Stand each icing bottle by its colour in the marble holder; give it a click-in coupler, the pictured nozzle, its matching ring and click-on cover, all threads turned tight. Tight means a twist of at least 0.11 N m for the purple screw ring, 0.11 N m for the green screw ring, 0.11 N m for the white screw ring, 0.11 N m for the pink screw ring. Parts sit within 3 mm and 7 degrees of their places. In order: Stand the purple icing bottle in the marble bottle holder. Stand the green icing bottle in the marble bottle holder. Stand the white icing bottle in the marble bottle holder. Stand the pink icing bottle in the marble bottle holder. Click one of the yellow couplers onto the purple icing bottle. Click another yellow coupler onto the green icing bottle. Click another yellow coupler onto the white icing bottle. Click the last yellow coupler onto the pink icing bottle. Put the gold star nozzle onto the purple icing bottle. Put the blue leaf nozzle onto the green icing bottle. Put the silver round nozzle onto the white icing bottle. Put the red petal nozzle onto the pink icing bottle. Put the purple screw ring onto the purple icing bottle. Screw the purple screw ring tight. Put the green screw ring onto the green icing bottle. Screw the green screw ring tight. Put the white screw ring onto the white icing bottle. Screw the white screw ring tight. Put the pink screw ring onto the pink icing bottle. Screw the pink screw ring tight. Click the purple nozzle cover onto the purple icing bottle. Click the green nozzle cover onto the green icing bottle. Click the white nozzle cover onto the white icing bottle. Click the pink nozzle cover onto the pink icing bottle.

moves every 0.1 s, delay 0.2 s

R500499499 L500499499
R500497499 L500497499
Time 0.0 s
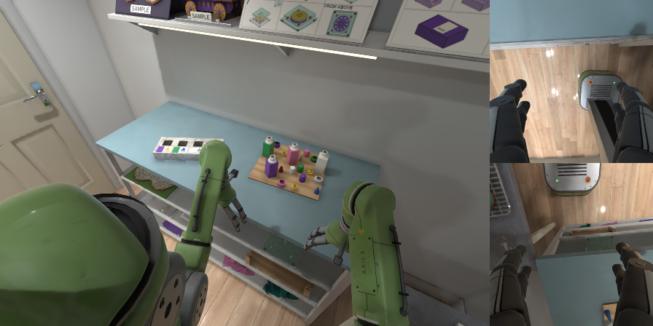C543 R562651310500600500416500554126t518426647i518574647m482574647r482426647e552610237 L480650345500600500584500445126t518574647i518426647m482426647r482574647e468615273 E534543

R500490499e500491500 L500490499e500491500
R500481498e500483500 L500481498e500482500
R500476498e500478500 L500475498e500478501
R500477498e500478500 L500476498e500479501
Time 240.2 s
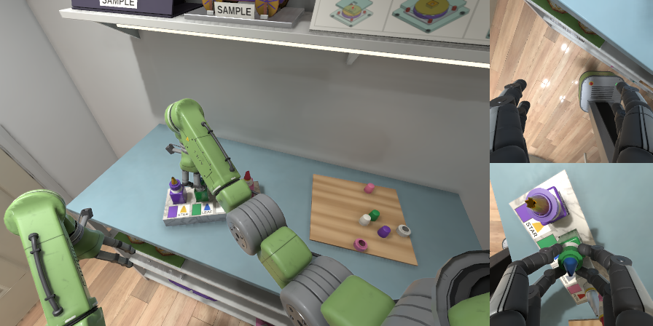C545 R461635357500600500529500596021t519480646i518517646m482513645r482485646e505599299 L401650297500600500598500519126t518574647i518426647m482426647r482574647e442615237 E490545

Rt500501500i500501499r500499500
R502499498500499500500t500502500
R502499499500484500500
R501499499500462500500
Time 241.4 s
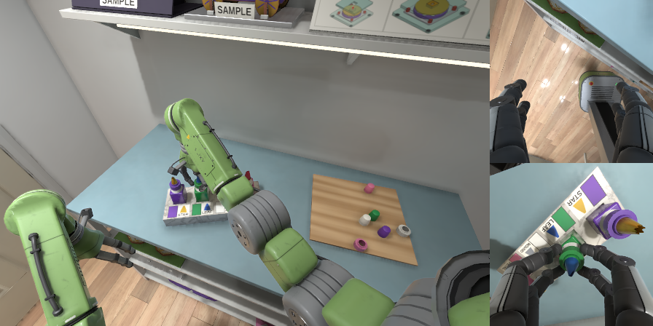C545 R461635357500600500411500546025t519480646i518520646m482516645r482482646e506593297 L401650297500600500598500519126t518574647i518426647m482426647r482574647e442615237 E490545

R501499499500445500500i500498500
R502499499500445500500
R502499499500445500500
R501499499500445500500e500497501
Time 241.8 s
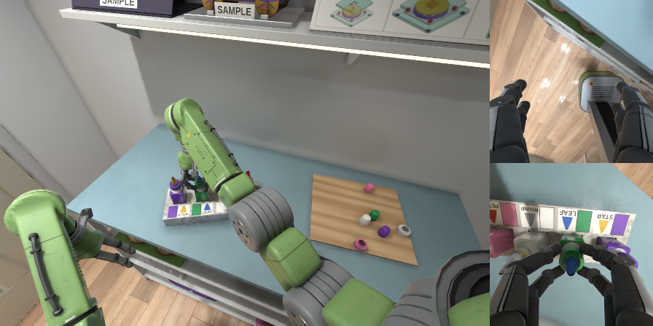C545 R461635357500600500406500466024t519480646i518520646m482515645r482482646e507589297 L401650297500600500598500519126t518574647i518426647m482426647r482574647e442615237 E490545

R501499499500445500500i500500499e499501502
R501499499500445500500i500501500m500500499e499501502
R502499499500444500500i500501500e500499502
R502499499500444500500e500500501
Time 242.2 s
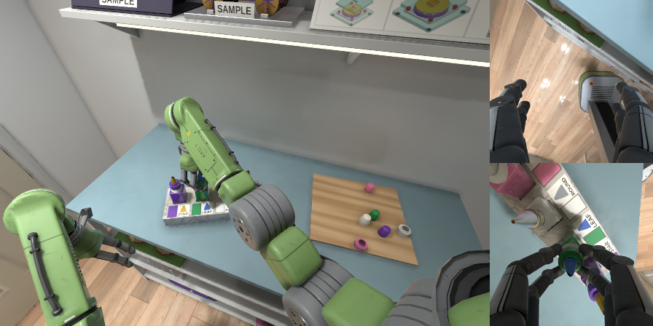C545 R461635357500600500460500408023t519480646i518519645m482515645r482482646e507587297 L401649297500600500598500519126t518574647i518426647m482426647r482574647e442615238 E490545

R502499499500445500500e500500501
R501499499500445500500m500501501e499500501
R501499499500445500500m500500501e499500501
R501500499500445500500e499501501
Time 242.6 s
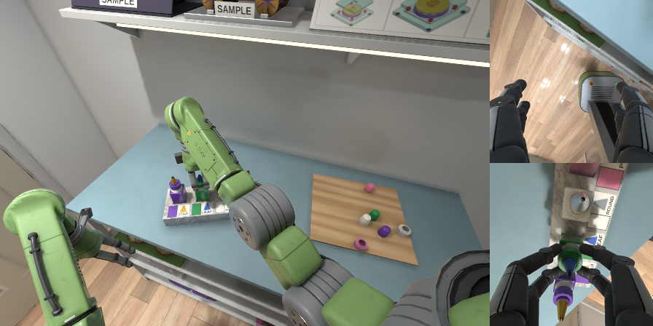C545 R461635357500600500541500409024t519479646i518519645m482515644r482482646e507587297 L401649297500600500598500519126t518574647i518426647m482426647r482574647e442615238 E490545

R502500499500445500500e500499501
R502499499500445500500e500500501
R502499499500461501500
R501499498500483501500
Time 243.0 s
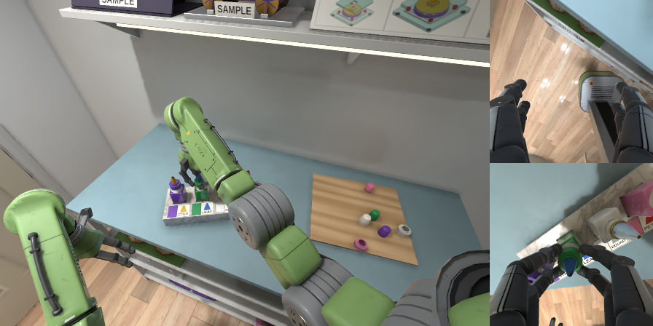C545 R461635357501600500591499458024t519479646i518519645m482515645r482482646e507587297 L401649297500600500598500519126t518574647i518426647m482426647r482574647e442614237 E490545

R501499499500496500500
hold
hold
Rt499500501i500502502m500503502r500499501
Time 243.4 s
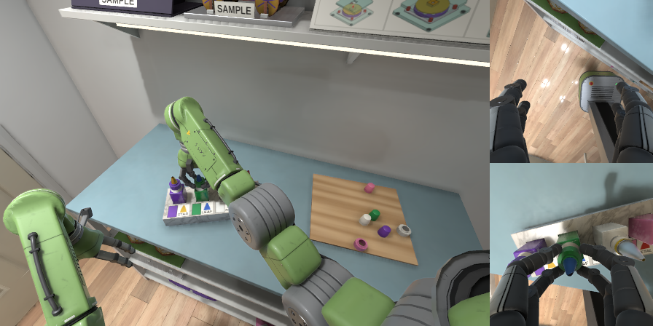C545 R461635357500600499600500492024t519479646i518519645m482515645r482482646e507587297 L401649297500600500598500519126t518574647i518426647m482426647r482574647e442614238 E490545

Rt499504501i500498501m500499502
Ri500497501
Rt500499500i500495500m500497500
Ri500495500
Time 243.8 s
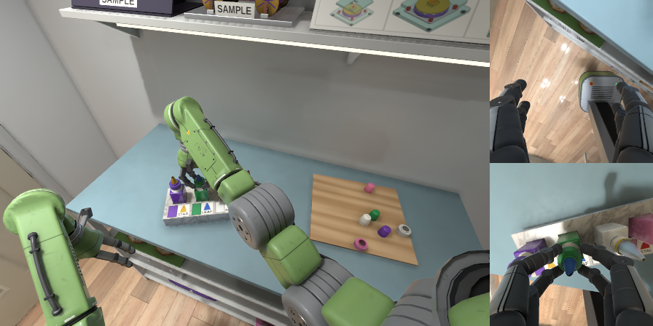C545 R461635357500600500600500492023t518481647i518519647m482516647r482481647e507586297 L401649297500600500598500519126t518574647i518426647m482426647r482574647e442614238 E490545

Rt500505499i500497499m500496499r500505499
Rt500510497i500494497m500492497r500509497
Ri500494497r500510497
Ri500491496m500490496r500509496
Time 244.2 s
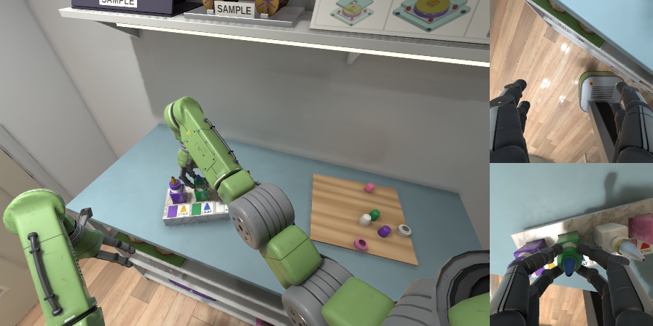C545 R461635357500600500600500492018t519481647i518515647m482514646r482482647e507586297 L401649297500600500598500519126t518574647i518426647m482426647r482574647e442614237 E490545

R502499499500516500500t500507498i500488496m500489496r500510497
R502499499500539500500t500508498
R501499499501552500500i500488496m500489496r500509497
R501500499501555500500t499510497i500487495m500488495r500511496
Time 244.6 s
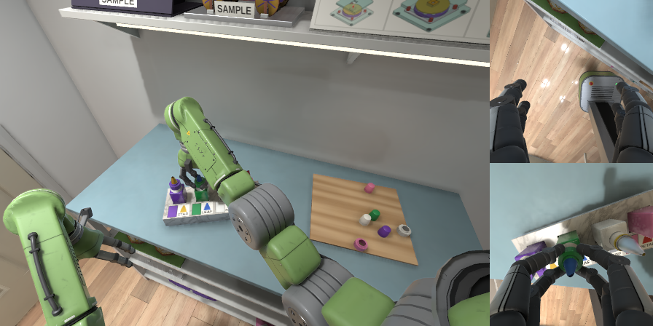C545 R461635357500600499597499475015t519483646i518515646m482512646r482485646e507587297 L401649297500600500598500519126t518574647i518426647m482426647r482574647e442614237 E490545

R501500499500555500500t499511496i500486494m500487494r500513495
R502500499500555500500t499511495i500485493m500486493r500514494
R502500499500555500500
R502500499500555500500m500486494e500503503
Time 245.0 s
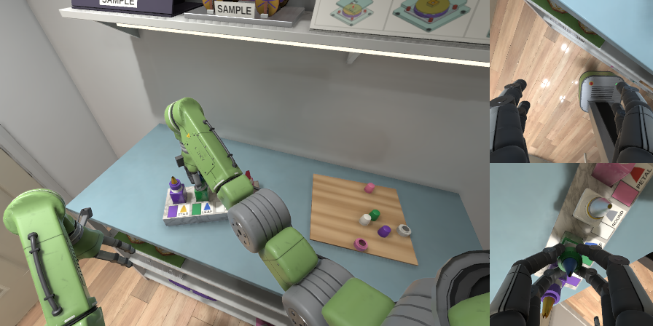C545 R461635357500600500549500413014t519484647i518514646m482511645r482485646e506592298 L401649297500600500598500519126t518574647i518426647m482426647r482574647e442614238 E490545

R502499499500555500500r500513495e500498501
R502499499500556500500e500499501
R502500499500555500500e500500501
R501500499500555500500e500499501
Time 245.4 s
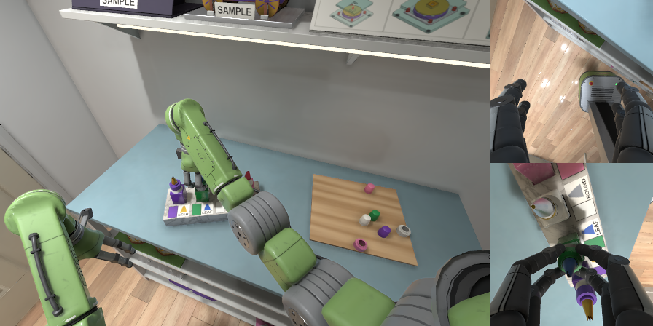C545 R461635357500600500469500405014t519484646i518514646m482511645r482485646e506595298 L401650297500600500598500519126t518574647i518426647m482426647r482574647e442615237 E490545

R501500498500555500500
R502500498500555500500i500487495m500487495e499502502
R502500499500556500500e500499502
R502500499500556500500e500498502
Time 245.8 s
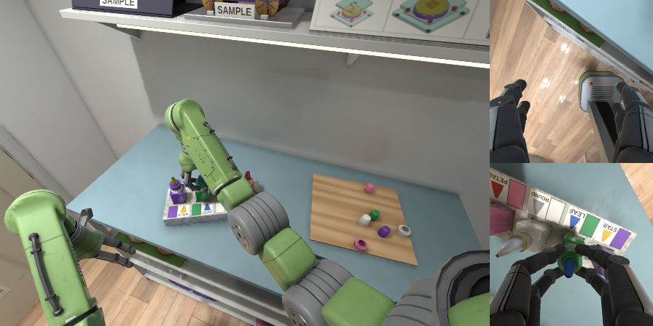C545 R461636357500600500410500457014t519484646i518514645m482511645r482485646e506596298 L401650297500600500598500519126t518574647i518426647m482426647r482574647e442615237 E490545

R501500498500555500500e500500502
R501500498500555500500e500501502
R502500498500555500500e500500502
R502500499500556500500e500499502
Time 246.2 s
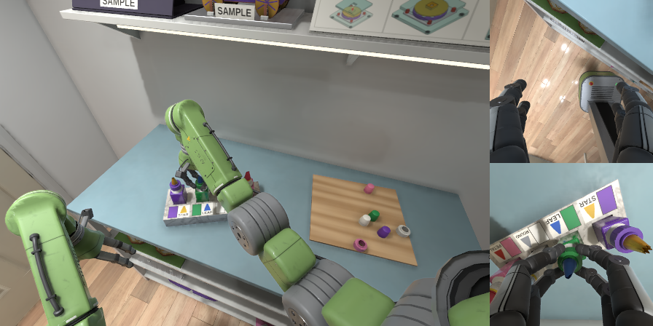C545 R461636357500600500407500537014t519484646i518514645m482511645r482485646e506596298 L401650297500600500598500519126t518574647i518426647m482426647r482574647e442615237 E490545

R502500499500556500500
R502500498500555500500e499506503
R502500499500555500500t500512495i500487495m500486494r500511496
R502500499500555500500
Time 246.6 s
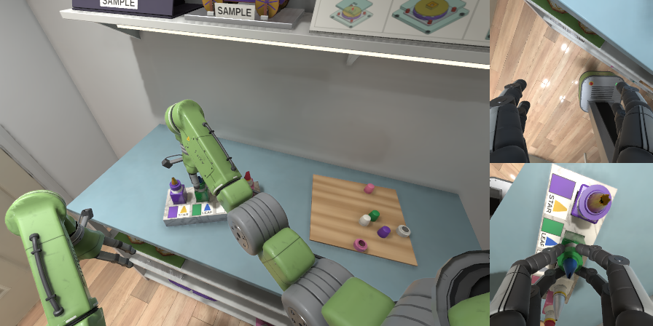C545 R461636357500600500464500593014t519484646i518514645m482511646r482486645e506596298 L401650297500600500598500519126t518574647i518426647m482426647r482574647e442615237 E490545

R501499499500540500500
R501499498500519500500
Ri500489496m500484493
hold
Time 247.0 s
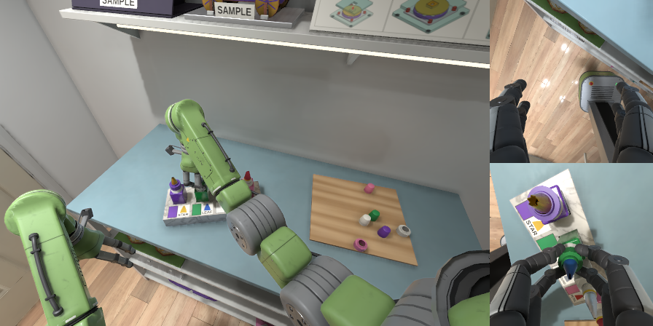C545 R461636357500600500527500596012t519484646i518513645m482512646r482486646e505599299 L401650297500600500598500519126t518574647i518426647m482426647r482574647e442615237 E490545

Rt499510496i500490496m500486494r500510496
Rt500505498i500495498m500493497r500504498
Rt500499500i500499500m500501500r500499500
Ri500501500
Rt500498500i500501500m500501500r500498500
Rt500498500i500502500m500501500r500498500
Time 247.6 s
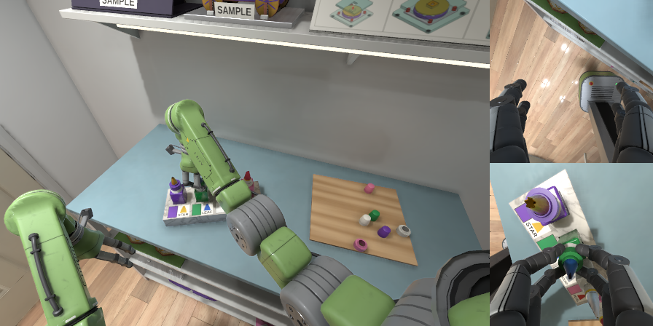C545 R461636357500600500529500596015t519483646i518514645m482514646r482485646e505599299 L401650297500600500598500519126t518574647i518426647m482426647r482574647e442615237 E490545

Rt500496500i500504500m500503500r500496500
Rt500494500i500508500m500510500r500492500
Ri500509501m500511500
Ri500509501m500508500r500495501
Rt499499500i500505500m500502500
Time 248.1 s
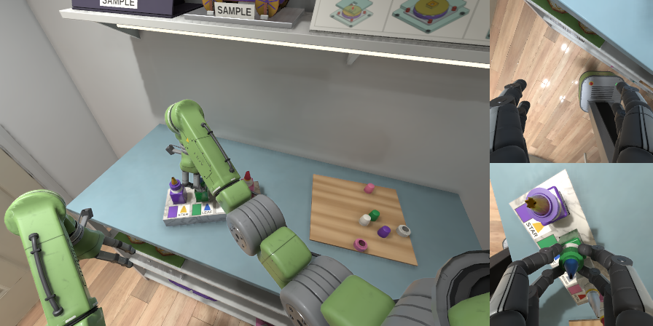C545 R461636357500600500529500596024t519479646i518519646m482518646r482481646e505599299 L401650297500600500598500519126t518574647i518426647m482426647r482574647e442615237 E490545

R502492499i500501500
R502482499i500498500
R504471499500499500500
R507464498500498500500
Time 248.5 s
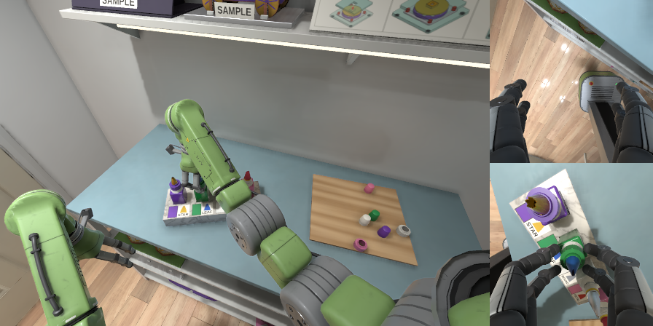C545 R461635357500600500529500596034t518476646i518526646m482525646r482476647e505599299 L401650297500600500598500519126t518574647i518426647m482426647r482574647e442615237 E490545

R519468496500493500500
R533478494500488500500
R546489494500483500500
R553495496500480500500
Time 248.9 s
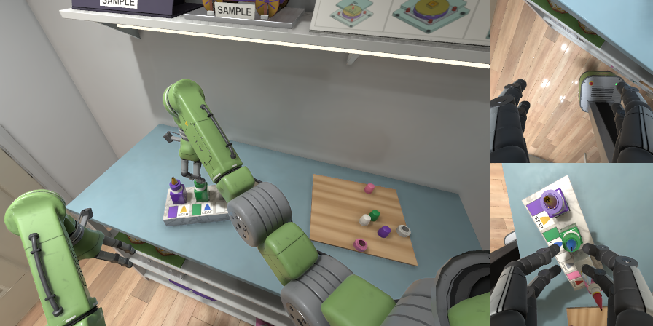C545 R465622356500600500524500597032t518476646i518524646m482524646r482476647e508587298 L401650297500600500598500519126t518574647i518426647m482426647r482574647e442615237 E490545

R555499501499478500500
R554501507499477499500
R553501512500476499500
R553501516500476499500
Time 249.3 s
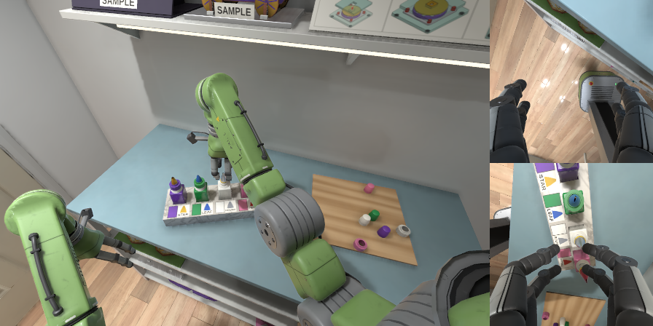C545 R485619356499600501497499600032t518476646i518524646m482524646r482476647e520584293 L401650297500600500598500519126t518574647i518426647m482426647r482574647e442615238 E490545

R552502516500476499500e521500508
R552505514500476499500e520504508
R553507512500476500500e521505507
R553507510500476500500e521505506
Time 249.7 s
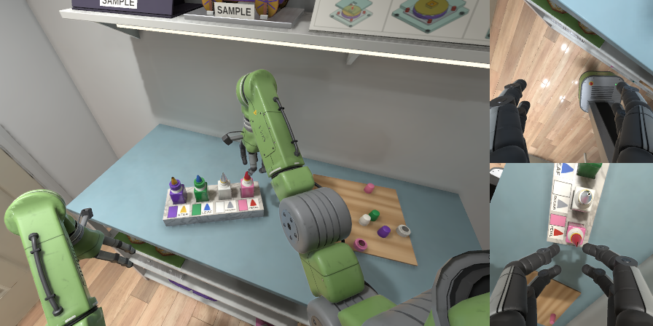C545 R507619362500600500462499592032t518476646i518524646m482524646r482476647e531583293 L401649297500600500598500519126t518574647i518426647m482426647r482574647e442615238 E490545

R553508508500476499500e521505505
R553508505500475499500
R553508503500475499500
R553508500501475500500
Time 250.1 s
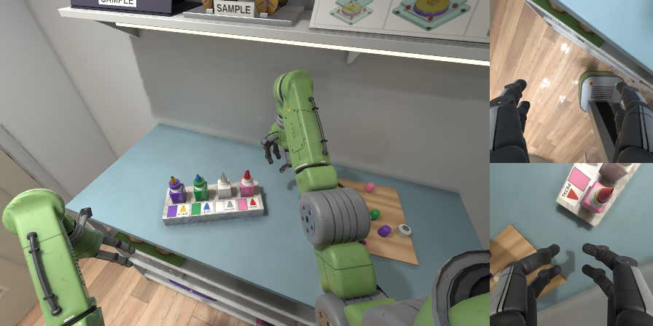C545 R530622368499600500432500573032t518476646i518524646m482524646r482476647e540585295 L401649297500600500598500519126t518574647i518426647m482426647r482574647e442614238 E490545

R553509497501475500500
R553508495500475499500
R552507493500475499500
R552508491500475499500
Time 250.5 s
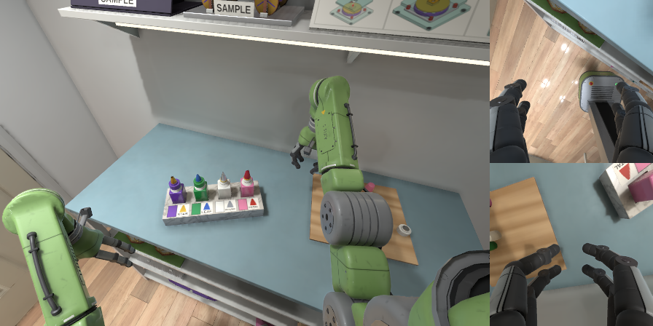C545 R553626369499600500410499543032t518476646i518524646m482524646r482476647e549585294 L401649297500600500598500519126t518574647i518426647m482426647r482574647e442614237 E490545

R552508489500475499500
R552508486500475500500
R550508483500475500500
R550508481501476499500
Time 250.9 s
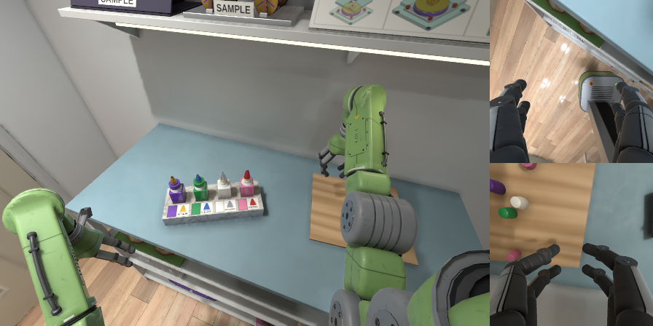C545 R575630366500600500400500507032t518476646i518524646m482524646r482476647e558584293 L401649297500600500598500519126t518574647i518426647m482426647r482574647e442614238 E490545

R549508479501476499500
R547508476500476499500
R546508474500477499500
R545507472500478499500
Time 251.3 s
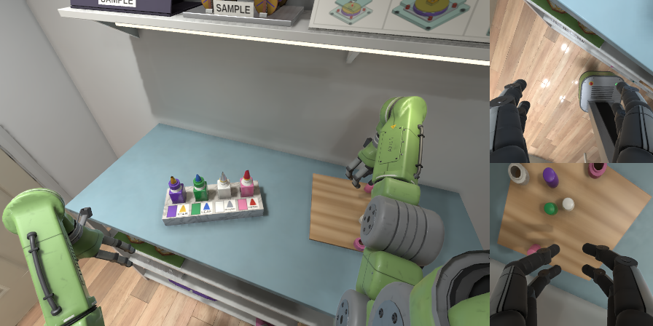C545 R597633359499600501404499471032t518476646i518524646m482524646r482476647e567585289 L401648297500600500598500519126t518574647i518426647m482426647r482574647e441614238 E490545

R542507469500478499500
R539508465500478500500
R534509463500479500500
R529510462500481499500
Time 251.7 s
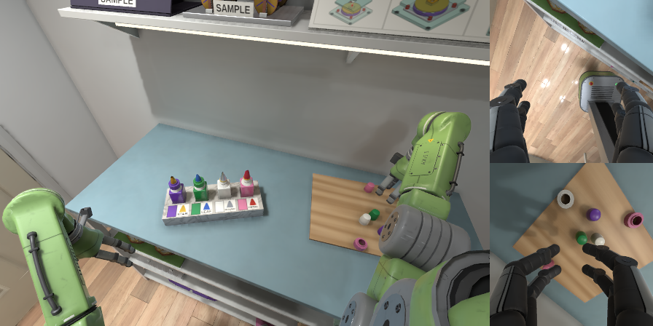C545 R615637349499600500417500444032t518476646i518524646m482524646r482476647e574586284 L401648297500600500598500519126t518574647i518426647m482426647r482574647e441614238 E490545

R519516470499486499500
R510523481499492499500
R503523491500496499500
R501519496
